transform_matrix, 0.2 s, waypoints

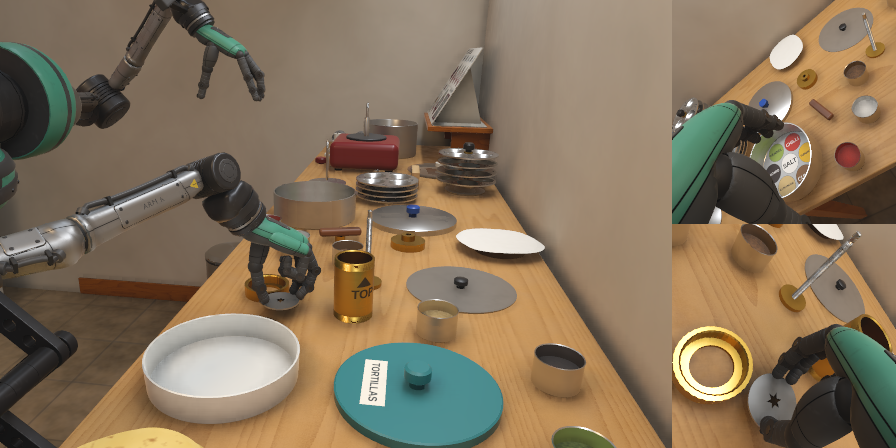R 546 72 32, 0 1 -100, 81 58 1, 39, tips 15 18 124, 24 70 125, 6 74 126, -10 42 56, -22 42 51. L 358 426 296, 0 0 -100, -100 0 0, 96, tips 15 12 123, 21 -106 124, 4 -106 125, -13 -107 122, -28 -104 102. Base. Camera 712 -647 384, -11 94 -31, 99 12 2
right matrix: -0.584 0.812 0.002 0.546 0.812 0.583 0.006 0.072 0.003 0.005 -1.000 0.032; gripper: 0.039; thumb: 0.015 0.018 0.124; index: 0.024 0.070 0.125; middle: 0.006 0.074 0.126; ring: -0.010 0.042 0.056; little: -0.022 0.042 0.051
left matrix: -0.001 -1.000 0.000 0.358 -1.000 0.001 0.000 0.426 0.000 0.000 -1.000 0.296; gripper: 0.096; thumb: 0.015 0.012 0.123; index: 0.021 -0.106 0.124; middle: 0.004 -0.106 0.125; ring: -0.013 -0.107 0.122; little: -0.028 -0.104 0.102
base: 0.000 0.000 0.000

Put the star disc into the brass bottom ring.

right matrix: -0.584 0.812 0.002 0.546 0.812 0.584 0.006 0.072 0.004 0.006 -1.000 0.039; gripper: 0.023; thumb: 0.016 0.033 0.122; index: 0.023 0.063 0.124; middle: 0.006 0.067 0.124; little: -0.021 0.041 0.052
